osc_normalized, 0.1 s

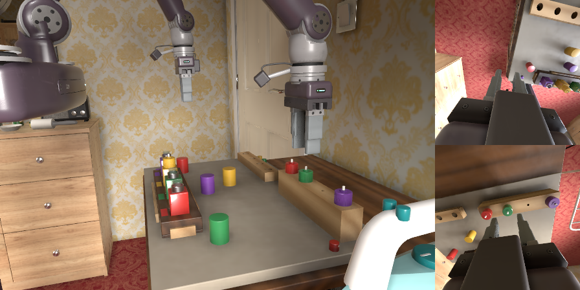R 574 -122 151, 0 0 -100, -1 -100 0, 42. L 409 320 228, 1 1 -100, -1 -100 -1, 27. Base. Camera 262 -658 291, 23 95 -22, 97 -25 -4

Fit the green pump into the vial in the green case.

[0.003, -0.004, -0.029, 0.000, 0.000, 0.000, 0.11, 0.000, 0.000, 0.000, 0.000, 0.000, 0.000, 0.43, 0.000, 0.000, 0.000]
